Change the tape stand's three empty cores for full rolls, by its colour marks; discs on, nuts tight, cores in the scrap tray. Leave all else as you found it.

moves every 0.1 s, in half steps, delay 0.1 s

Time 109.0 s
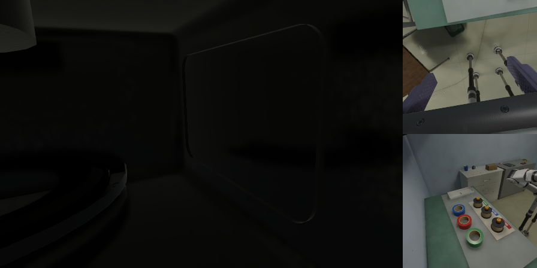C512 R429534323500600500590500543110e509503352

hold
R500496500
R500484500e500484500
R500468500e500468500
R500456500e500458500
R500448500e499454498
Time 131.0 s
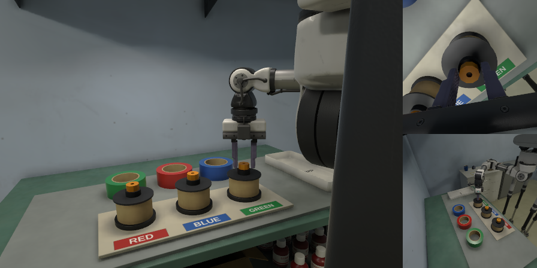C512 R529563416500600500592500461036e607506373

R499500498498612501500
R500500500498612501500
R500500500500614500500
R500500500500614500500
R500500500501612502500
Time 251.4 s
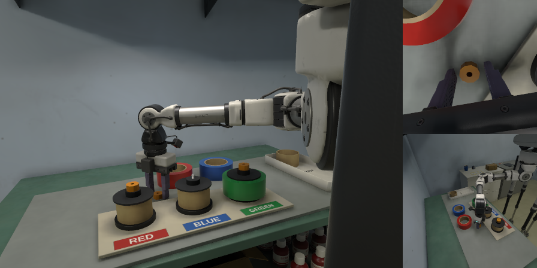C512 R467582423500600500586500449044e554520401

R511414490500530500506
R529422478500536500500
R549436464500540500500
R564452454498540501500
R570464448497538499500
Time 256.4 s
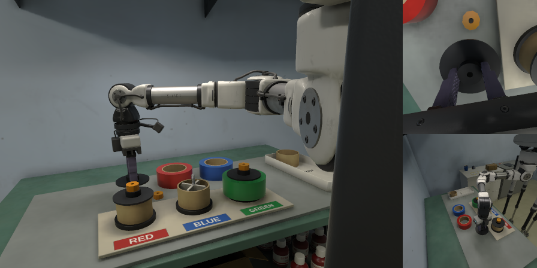C512 R447573422501600499537499407035e532515402

R480554510
R493540504
R499524503
R500512500
R500504500500500500515
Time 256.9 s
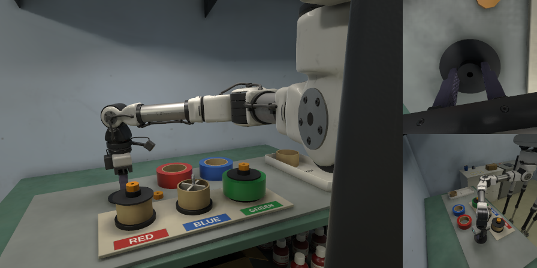C512 R442584424500600500537500407035e529519402

hold
hold
hold
hold
hold
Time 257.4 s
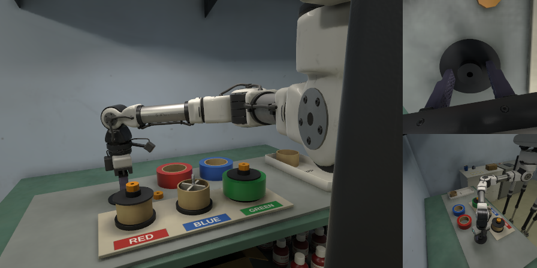C512 R442585424500600500537500407050e529519402

R500472500
R504444498
R515422494e520466503
R532416488500500500540e536468504
R560434476500500500540
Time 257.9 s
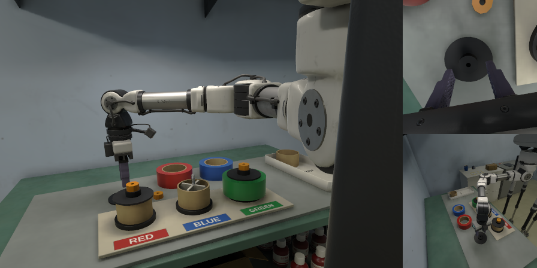C512 R446569423500600500537500407050e533513402

R584460466500500500540
R594478460500500500540
R597484461497500499540
R599486460
R599486460
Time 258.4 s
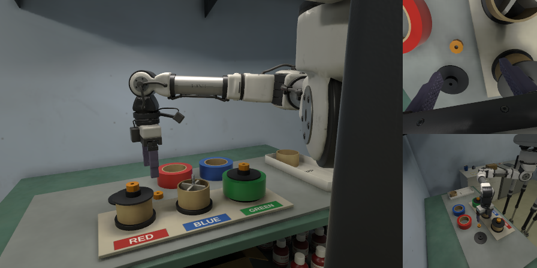C512 R470562412499600500537501407091e559510401

R598486458
R594486460
R580488468
R560492476
R531498486
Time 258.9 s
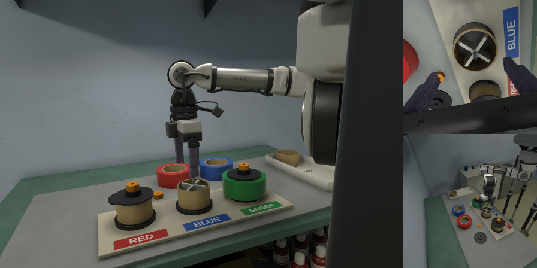C512 R493558403499600500537501407100e582508393

hold
hold
R500500500
R500504500
R500522500
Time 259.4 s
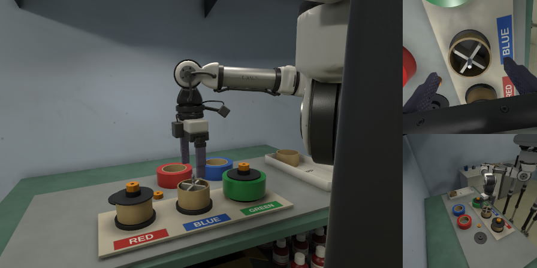C512 R494558402500600500537500407100e583509392

R500544500
R501554502
R500552500
R500538500
R500524500
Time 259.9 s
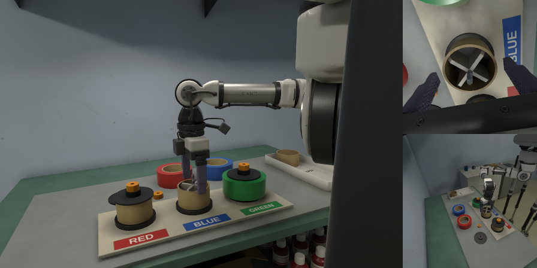C512 R494570402500600500537500407100e583514392

hold
R500502500
hold
R500500500500500500479
hold
hold
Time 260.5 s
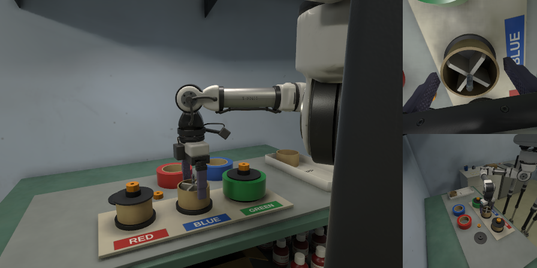C512 R494572402500600500537500407099e583515392

hold
hold
R500500500500500500495
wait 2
R500482500e498496501
R500458500500502500500e496486502
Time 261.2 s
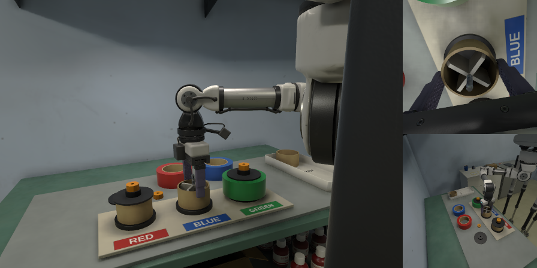C512 R494571402500600500537500407080e583515392

R500426500500508500500
R500402500500514500500
R503392501500518500500
R510398506500518500500e503426489
R539428523500518500500e528430472
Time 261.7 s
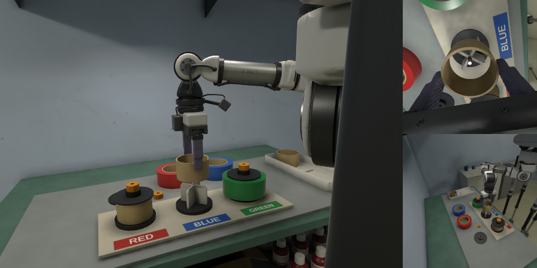C512 R494548403499600500527500404080e583500391

R569462541500518500500
R586494553500518500500
R590516557500518500500
R593524558499520498500
R594524555501518497500
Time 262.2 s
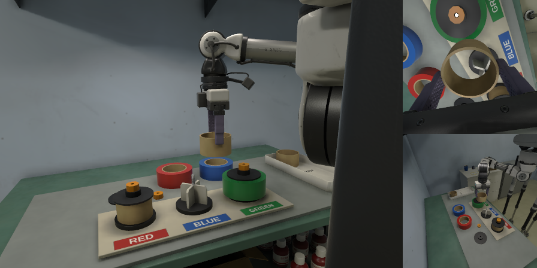C512 R514543415499600500510500400080e598499381

R592522556502518499500
R592522556500518500500
R592522556500518500500
R592524556502518499500
R592524556502518499500
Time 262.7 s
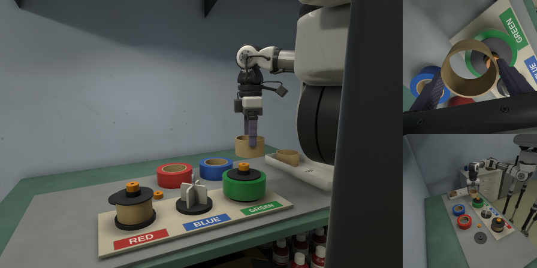C512 R540549430499600500492500400080e608503372

R592522556502518499500
R592522556500518500500
R592522556500518500500
R592522556502518499500
R592522556501518497500
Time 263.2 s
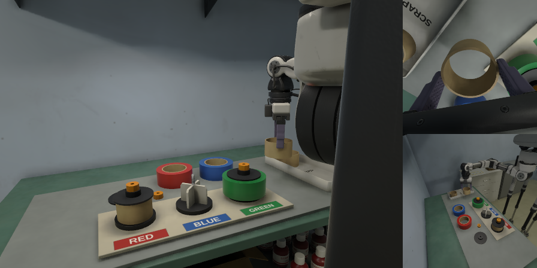C512 R565556445499600500475499403080e611506368

R592522556501518497500
R587522554502518499500
R573518546502514499500
R554512535502510499500
R528506519
